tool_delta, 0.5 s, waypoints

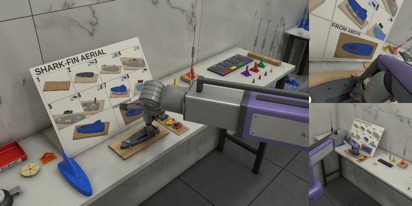R -15 596 769, 0 100 0, 3 0 100, 0, tips 15 37 121, 16 65 123, 7 32 70, -8 29 64, -17 31 56. Base. Camera 629, 0 54 84, 100 0 0

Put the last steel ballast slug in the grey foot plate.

R500500501500500500520t500481501i500509500m500501511r499502510l500500509 B500500500
